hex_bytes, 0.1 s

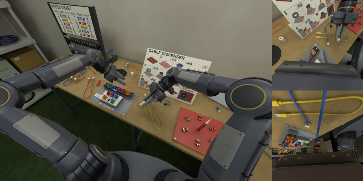R 58 496 371, -65 73 -21, 30 0 -95, 16. L -77 414 467, 63 77 14, 21 0 -98, 40. Base. Camera 593, 0 73 68, 100 0 0

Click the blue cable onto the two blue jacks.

7827FF7887E68567F7FEF800800800800800800A28800800800
